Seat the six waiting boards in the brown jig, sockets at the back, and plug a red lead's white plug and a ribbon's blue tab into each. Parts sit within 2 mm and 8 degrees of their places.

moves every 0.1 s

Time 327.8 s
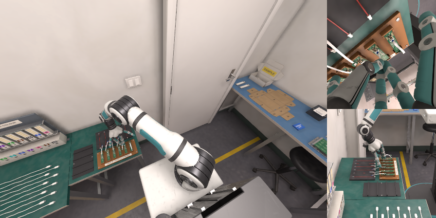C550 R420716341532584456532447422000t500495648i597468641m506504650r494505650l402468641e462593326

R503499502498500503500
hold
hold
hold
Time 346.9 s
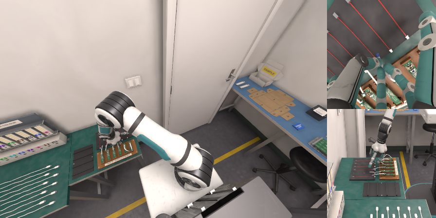C550 R407720349493597523529524407005t500490644i598468641m507509645r493508645l402468641e462574311

R500509501
R501507500
R501504499i501500499m499500500l499500499
Rt500497501i507498495m501503501r499503500l493498495
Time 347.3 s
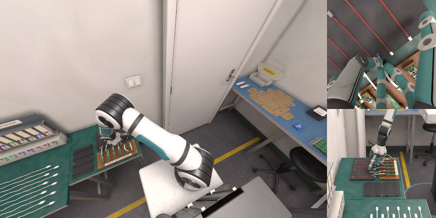C550 R407725350493597523529524407005t500490644i598468641m507509645r493508645l402468641e461577312

Rt500493502i512496491m503505502r497505501l488496491
Rt500493502i513496490m503505502r496506502l488496491
Rr497504501l491497493
Rm501502500
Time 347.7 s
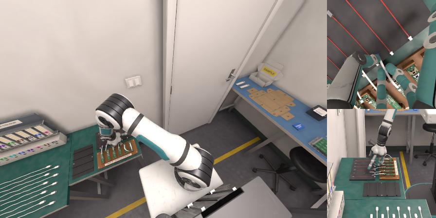C550 R407725350493597523529524407018t500483646i611464631m510513647r490513647l389464631e460577312

Ri502499498
hold
hold
hold
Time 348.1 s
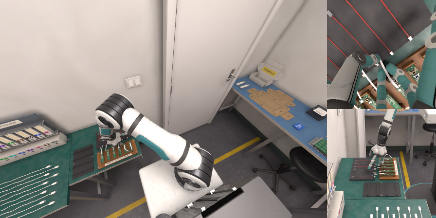C550 R407725350493597523529524407019t500482647i613463629m510514646r489514646l388464630e460577312

R502501500
R502503500
hold
R501500499
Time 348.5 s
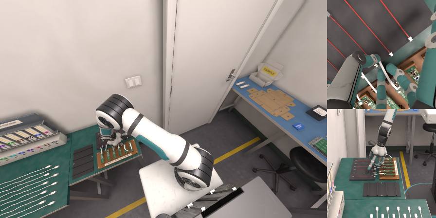C550 R407726350493597523529524407019t500482647i613463629m510514646r489514646l388464630e460578312

Rt500502500m499499500r501499500
Rt500505500m497497500r503496500
Rm497497500
Rt500501499m499499499r501499499
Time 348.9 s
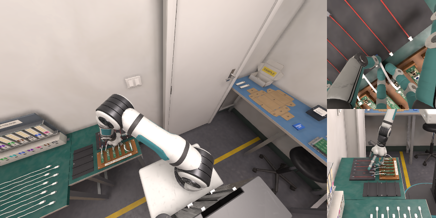C550 R407726349493597523529524407013t500486647i613463629m509512647r491512647l388464630e460578312

Rt500505498i497501503m497497498r502497498l501500501
Ri494502505r502497498l504501503
Ri494502505m498497499l505501504
Ri494502505l505501504
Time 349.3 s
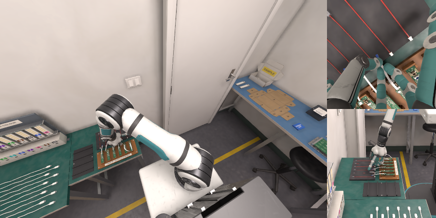C550 R407726349493597523529524407005t500491645i608465633m507509645r493509645l392465633e460578312

Ri494502505l506502505
R501496500i494502505l506502505
R501493500i495502504l504502503
R502492500i497501502l501500500
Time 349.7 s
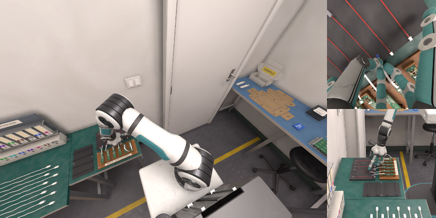C550 R407725350493597523529524407004t500491645i601467639m507508645r493508645l398467638e461577312

R502493499i499500500
R501494499l502501501
R501495499i498501501l504502503
R501496499
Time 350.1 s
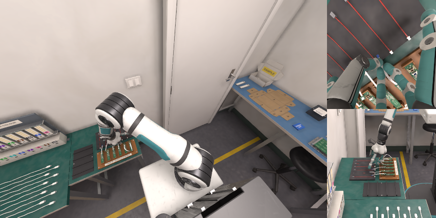C550 R407723350493597523529524407004t500491645i600467639m507508645r493508645l399467639e461575311

R502496498
R502495498
R501495499
R501494499
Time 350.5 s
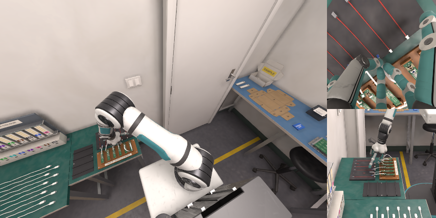C550 R407721349493597523529524407004t500491645i598468640m507508645r493508645l402469641e462574311

R501493499
R501493500
R501493500
hold
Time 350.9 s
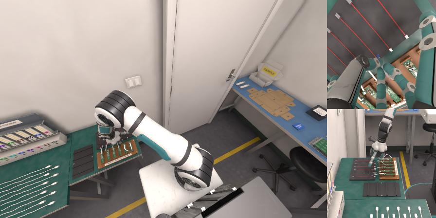C550 R407718349493597523529524407004t500491645i598468640m507508645r493508645l402469641e463572310

hold
hold
hold
hold
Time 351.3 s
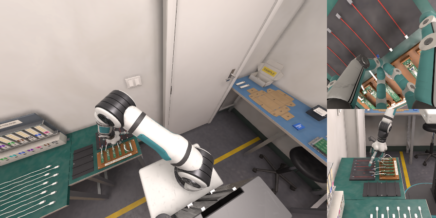C550 R407718349493597523529524407004t500491645i598468640m507508645r493508645l402469641e463572310

R501504500
R501509500
R501511501
R500509501
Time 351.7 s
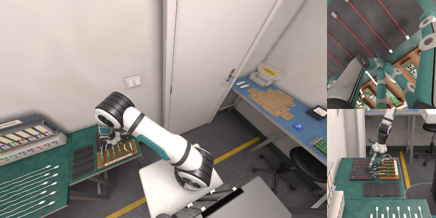C550 R407721349493597523529524407004t500491645i598468640m507508645r493508645l402469641e462575311

R501508500
R501507500
R501503500t500498500i503499498m500501500r500501500l496498497
Rt500494501i510497493m502504501r498504501l490496492
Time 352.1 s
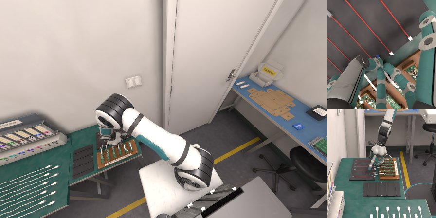C550 R407725350493597523529524407005t500491645i598468640m507509645r493508645l402468641e460578312

Rt500492502i512496491m504506502r497506502l488496491
Rt500493502i511496491r497505502l489497491
Rt500496501l493498494
R501500500
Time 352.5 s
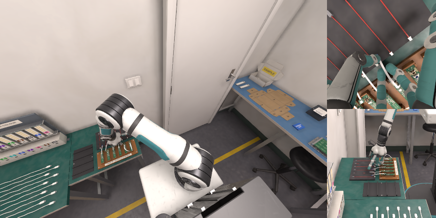C550 R407725350493597523529524407018t500483647i610464631m510514647r490514646l390464631e460577312

R501503500
R501505499
R501503499
hold
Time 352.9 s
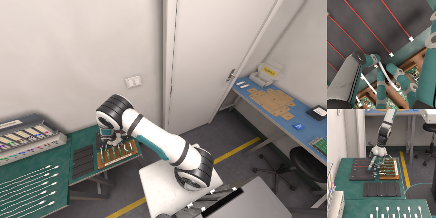C550 R407727350493597523529524407020t500482647i612463629m511514647r489514647l387464629e460579312

Rm499501500
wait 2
Rt500504500m497498500r503498500
Rt500505500m496496500r504496500
Rt500502499m498499499r502499499
Rt500505497i496501503m496496497r504496497l504501504
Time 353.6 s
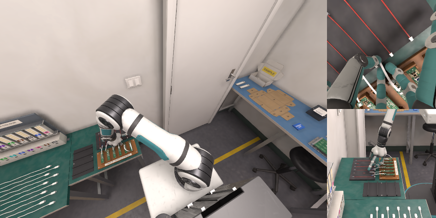C550 R407727350493597523529524407013t500486647i612463629m510512647r491511647l387464629e460579312

Rt500505498i494502505m496496498l506502505
Ri494502505l506502505
Ri495502504l506502505
Rt500499501i495502504m498501500r500500501l506502505
